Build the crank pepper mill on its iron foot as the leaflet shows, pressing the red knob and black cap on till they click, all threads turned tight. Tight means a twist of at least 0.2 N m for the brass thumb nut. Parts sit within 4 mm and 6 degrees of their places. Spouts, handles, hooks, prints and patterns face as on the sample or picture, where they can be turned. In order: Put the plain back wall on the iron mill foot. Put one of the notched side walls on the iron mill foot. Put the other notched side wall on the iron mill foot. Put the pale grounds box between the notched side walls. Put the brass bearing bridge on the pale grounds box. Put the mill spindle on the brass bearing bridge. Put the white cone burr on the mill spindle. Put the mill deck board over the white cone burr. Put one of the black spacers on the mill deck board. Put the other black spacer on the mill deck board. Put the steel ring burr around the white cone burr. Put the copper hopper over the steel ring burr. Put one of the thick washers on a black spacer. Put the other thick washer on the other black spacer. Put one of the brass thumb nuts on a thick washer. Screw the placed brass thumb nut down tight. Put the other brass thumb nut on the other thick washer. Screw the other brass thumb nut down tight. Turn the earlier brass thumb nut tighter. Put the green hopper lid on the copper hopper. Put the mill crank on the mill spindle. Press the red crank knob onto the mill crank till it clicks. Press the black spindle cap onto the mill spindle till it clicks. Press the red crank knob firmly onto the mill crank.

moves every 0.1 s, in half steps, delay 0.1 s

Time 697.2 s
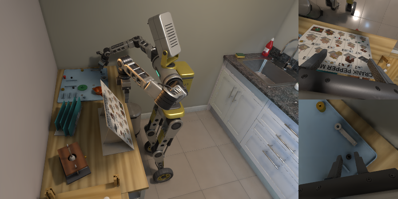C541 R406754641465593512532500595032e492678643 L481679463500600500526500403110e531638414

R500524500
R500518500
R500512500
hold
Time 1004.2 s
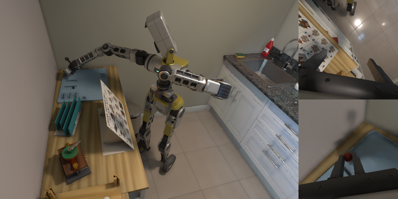C541 R335749606434570528539500592023e435678601 L531680445500600500579500439110e601638436

R552502488500536500500
R554504488500536500500
R555504486500538500500
R555502486500538500500
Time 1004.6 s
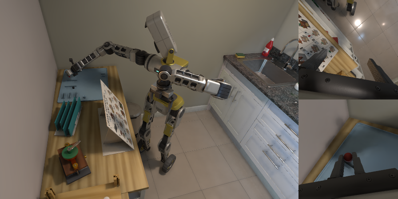C541 R346748603443570544561500579023e436677604 L531680445500600500579500439110e601638436

R555502486500536500500
R553502486500536500500
R555504486500538498500
R555506484500536498500
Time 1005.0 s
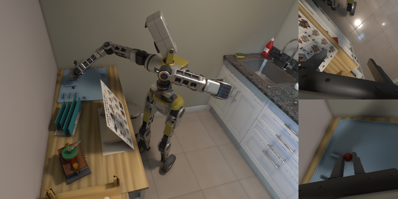C541 R358749600456569557580501560023e436677603 L531680445500600500579500439110e601638436

R549512486502532498500
R542518488502528500500
R524520493500516500500
R508516498
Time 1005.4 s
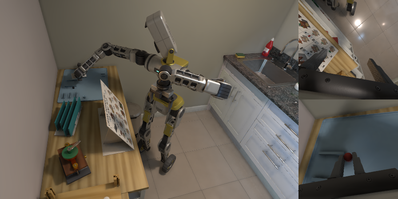C541 R368751597472569567592500539023e434678599 L531680445500600500579500439110e601638436

hold
hold
hold
R500500500
R500502500
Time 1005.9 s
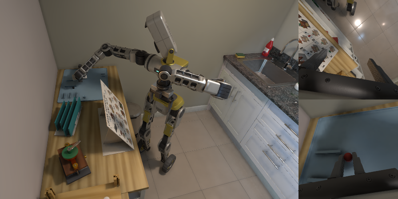C541 R369753597473569567593500537023e433678598 L531680445500600500579500439110e601638436

R500506500
R498510500
R498512500502502500500
R500512500
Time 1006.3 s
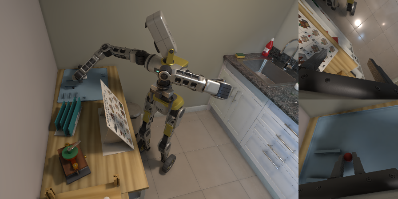C541 R369754597473569567593500537023e433679597 L531680445500600500579500439110e601638436

R500510500
R500506500
hold
hold
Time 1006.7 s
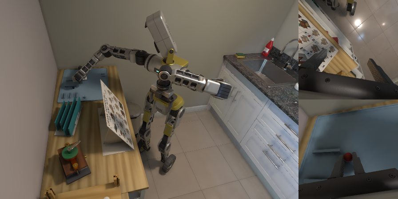C541 R369756597474569568593500536023e432679595 L531680445500600500579500439110e601638436

R500502500500498500510
hold
R500502500500500500500
hold
R500490500
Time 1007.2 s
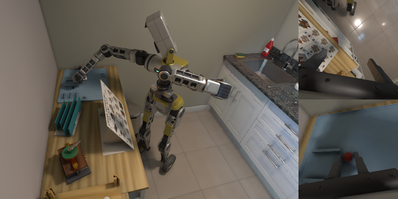C541 R369756597473569568593500537033e433679595 L531680445500600500579500439110e601638436

R500472500
R500454500498502500500
R502446500494506498500
R502456502488512496500
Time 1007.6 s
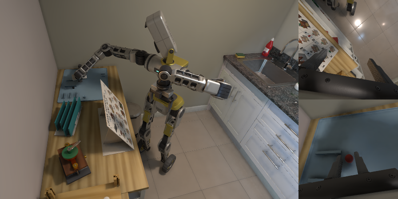C541 R369751597474569567593500536033e433678598 L531680445500600500579500439110e601638436

R502478502480518493500
R500496500476522493505
R500502500474522493500
R502502500474522495500
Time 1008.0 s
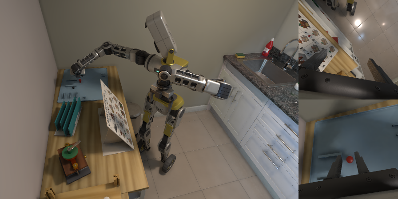C541 R369745597484578560597500525038e435676600 L531680445500600500579500439110e601638436

R502502500474524497500
R500502500474524497500
R500500500474522497500
R500504500476522499500
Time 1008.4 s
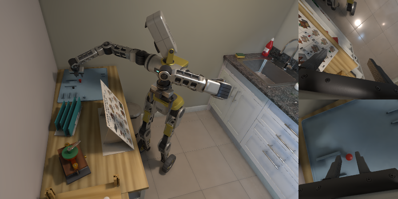C541 R370746597495588547599501510038e435676601 L531680445500600500579500439110e601638436

R498514500478520501500
R498518500486512501500
R500516500494504500500
R500512498
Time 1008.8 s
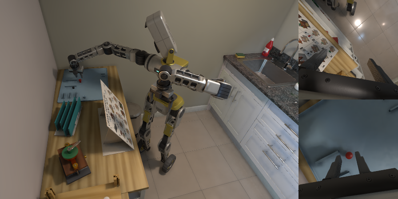C541 R370748597501595531600500494038e435676601 L531680445500600500579500439110e601638436

R500506500
hold
hold
R500512502
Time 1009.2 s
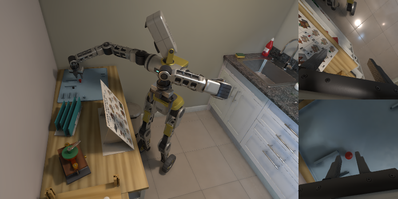C541 R370750597501595531600500494038e435677601 L531680445500600500579500439110e601638436

R500524502
R500530500
R500528498
R498522500
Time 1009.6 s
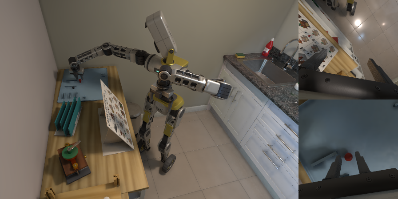C541 R370754597502595531600500494038e434678599 L531680445500600500579500439110e601638436

R500516500
hold
hold
hold
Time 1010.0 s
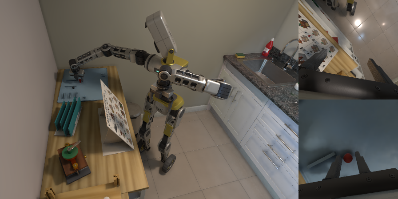C541 R370757597501595531600500494038e434679598 L531680445500600500579500439110e601638436

R500500500500500498463
hold
hold
hold
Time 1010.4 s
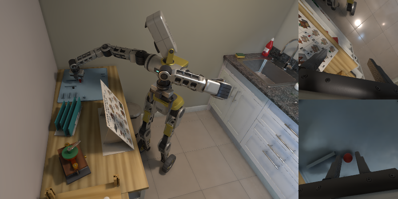C541 R370757597502595531600500494038e433679597 L531680445500600500579500439110e601638436

hold
hold
hold
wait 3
R500478500
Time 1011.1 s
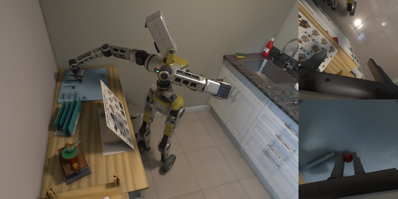C541 R370757597502595531600500494023e433679597 L531680445500600500579500439110e601638436

R500452500
R500426500
R500412500
R500410500
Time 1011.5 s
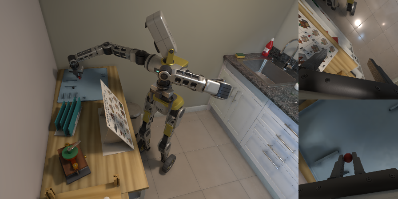C541 R370746597502595531600500494023e435677601 L531680445500600500579500439110e601638436

R500420500
R500444502500502500500
R500466500
R500484500
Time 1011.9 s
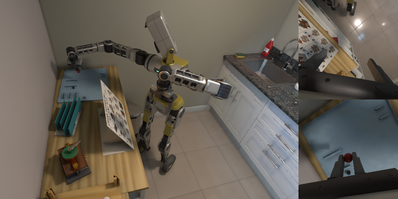C541 R370731597502595531600500493023e436674604 L531680445500600500579500439110e601638436

hold
hold
hold
B500500503
B500500513
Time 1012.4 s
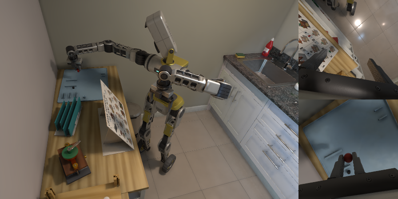C541 R370730597502595531600500494023e436674604 L531680445500600500579500439110e601638436

B500500528
R500500496 B500500543
L502500498 B500500555
R500500496 B500500564
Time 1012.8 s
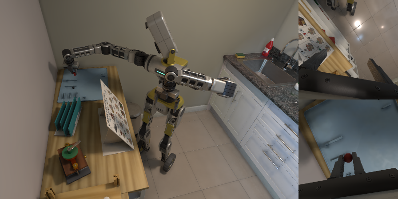C541 R365730579499595531600500503023e432674595 L540680444500600500584500446110e609638439

R500500498500498500500 L502500500 B500500571
B500500574
R500498498 L502500500 B500500574
B500500571
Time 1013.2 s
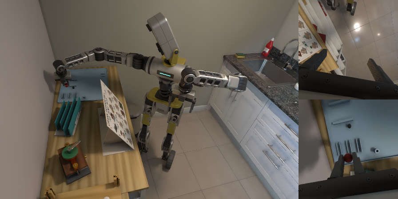C541 R362730538493595530597500525023e424674569 L562680443500600500594500465110e629638453

B500500565
R499500502 B500500556
B500500545
R498502504 L497500501 B500500531
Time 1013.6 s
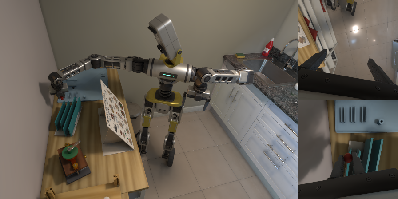C541 R366730503487595528591500542023e422674543 L580680446500600500599500483110e646638470

B500500516
R497500505 L496500498
R498500504
hold
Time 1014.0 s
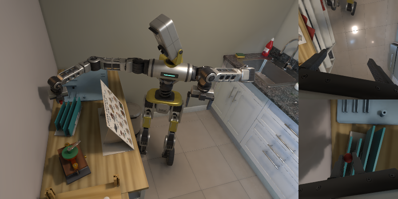C541 R368730496486595527589500546023e422674536 L584680448500600500599500487110e650638475

hold
R500496500
R500478500
R501462498500498500500
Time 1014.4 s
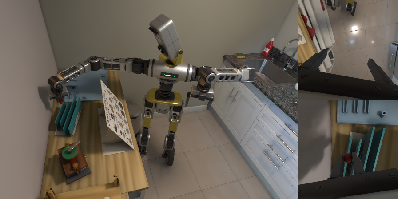C541 R368729496486595527589500546023e422674536 L584680447500600500599500487110e649638475

R510460485500488500500
R517470473500476500500
R523480462500466500500
R525488459500464500500
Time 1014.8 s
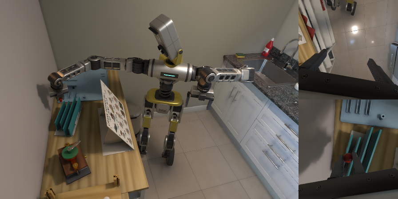C541 R370722492483595525583500556023e422673537 L584680447500600500599500487110e649638475

R528492456500462500500
R528492456500462500500
R528492456500462500500
R526492455500464500500
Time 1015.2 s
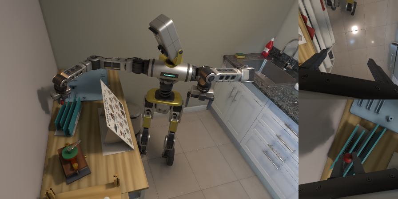C541 R376719483476595520564500577023e422673536 L584680447500600500599500487110e649638475

R526492455500464500500
R528492456500462500500
R527492458498462499500
R527492458498462499500
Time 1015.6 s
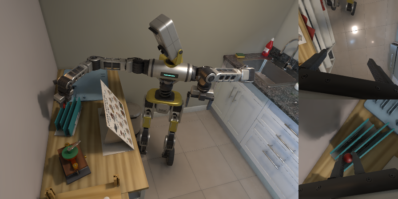C541 R382718474472595513540500592023e422672534 L584680447500600500599500487110e649638475

R528492456500462500500
R529492454500462500500
R528490456500464500500
R528490456500464500500
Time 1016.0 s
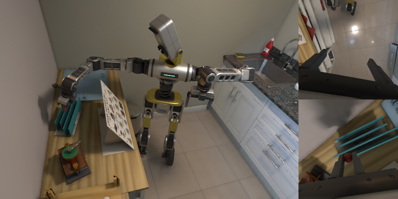C541 R388716464469595504513500599023e422672532 L584680447500600500599500487110e649638475

R528492456500462500500
R528492456500462500500
R531492455500462500500
R531492455500464500500e505490482
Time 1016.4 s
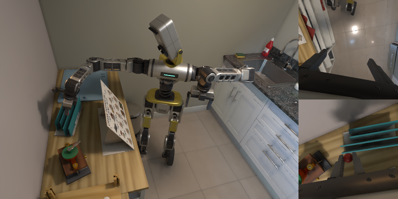C541 R394714455469595496485500599023e423671528 L584680447500600500599500487110e649638475

R528492456500464500500
R528490456498462499500
R530492457498462499500
R531492455500462500500
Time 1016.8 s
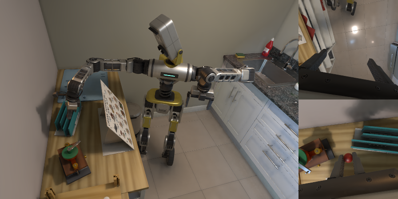C541 R400712445472595487459500591023e423670524 L584680447500600500599500487110e649638475

R531490455500462500500
R531490455500464500500
R530492457500464500500
R532492458500462500500
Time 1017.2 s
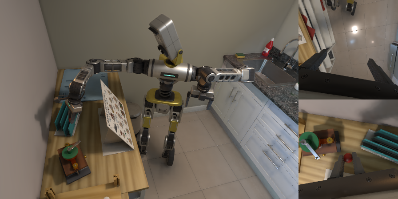C541 R407710436477595480436500576023e425669519 L584680447500600500599500487110e649638475

R532492458500462500500
R532492458498462499500
R530492457497464501500
R530492457499464502500
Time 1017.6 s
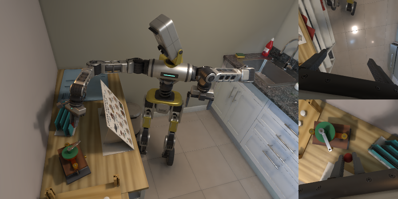C541 R414709427483595474417500555023e427668513 L584680447500600500599500487110e649638475

R533490456500462500500
R532492458500462500500
R530500462500466500500
R524510468500472500500
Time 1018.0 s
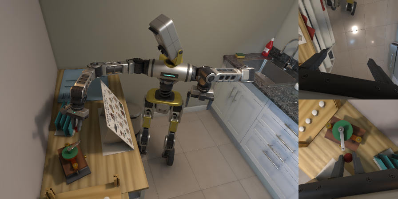C541 R420707418490595470405500531023e430668506 L584680447500600500599500487110e649638475

R515514481500484500500
R506514494
hold
R497502501500500500500
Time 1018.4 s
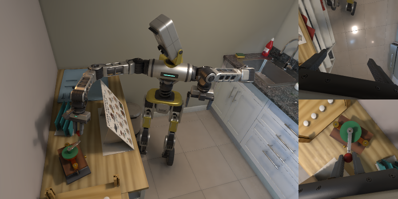C541 R423710414494595470402500521023e432668502 L584680447500600500599500487110e649638475

hold
R500500500
R500502500
R501508498497500501500
R500514496494500503500
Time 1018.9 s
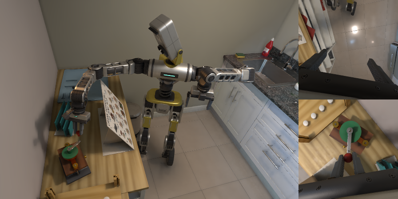C541 R423710414494595470402500521023e432669502 L584680447500600500599500487110e649638475

R499520493493500505500
R499522490491500504500e494504511
R499520493494500503500
R500516496496500503500
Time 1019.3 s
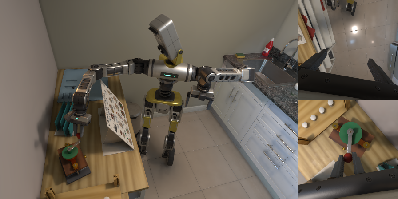C541 R423714413491593465402498521023e431670504 L584680447500600500599500487110e649638475

R499514497
R499512497
R500510500
R500508500
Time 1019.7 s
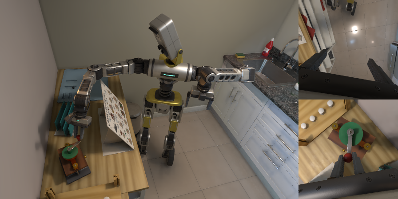C541 R423717412490593463402497521023e430671504 L584680447500600500599500487110e649638475

R500506500
hold
hold
hold
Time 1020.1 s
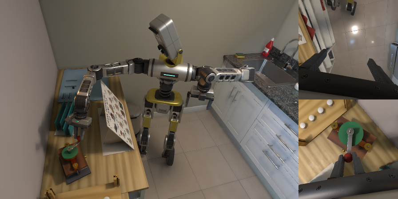C541 R423718412490593463402497521023e430671504 L584680447500600500599500487110e649638475

R500502500
R500506500497500501500
R500510500495500502500
R500510500491500504500
R500510500490500506500
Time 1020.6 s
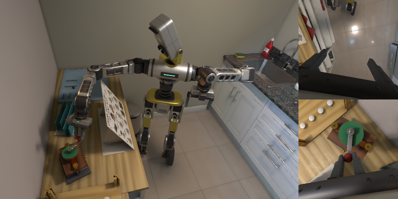C541 R423719412489592462402497521023e430672505 L584680447500600500599500487110e649638475

R497510501490500506500
R497512501491500504500
R498514499491500504500
R498516499493500505500
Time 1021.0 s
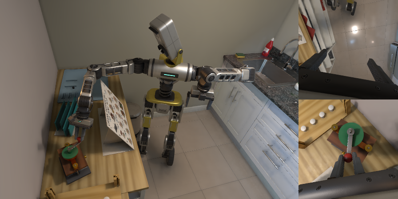C541 R423720412486588454402495521023e428673509 L584680448500600500599500487110e649637475

R498518499494500503500
R498520499494500503500
R497522496494500503500
R497526496495500504500
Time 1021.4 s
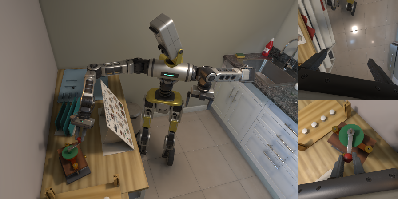C541 R423721412483584448403493521023e427674512 L584680448500600500599500487110e649637475

R496528495496500503500
R494530494496500503500
R494532494499500502500
R492534494501500503500
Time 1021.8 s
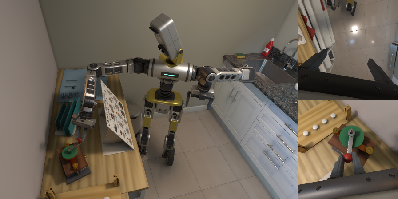C541 R423722411481580443403492522023e426675514 L584680448500600500599500487110e649637475

R492534494501500503500
R491532495501500503500
R491530495
hold
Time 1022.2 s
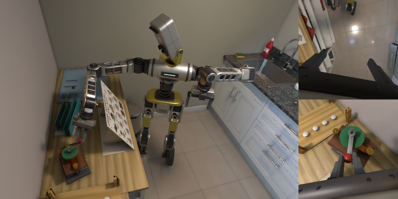C541 R423723411479578441403490522023e426675515 L584679448500600499599500487110e649638475

hold
R492522498509502496500
R492514498514502494500
R493508501517502493500
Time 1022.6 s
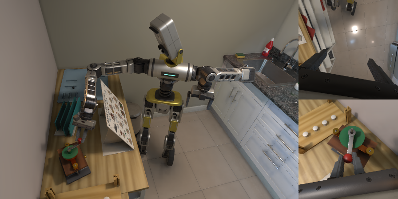C541 R423723411480579441403491522023e426675514 L584680448500600500599500487110e649638475

R495500502517500493500
R496494503518500492500
R498490504518502492500
R499488502518502492500
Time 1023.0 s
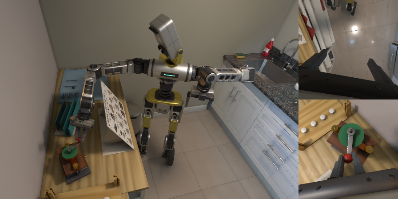C541 R423722412484586451402494521023e427674511 L584680447500600500599500487110e649638475

R500486500518500492500
R500486500519500490500
R499486497519500490500
R499486497518500492500
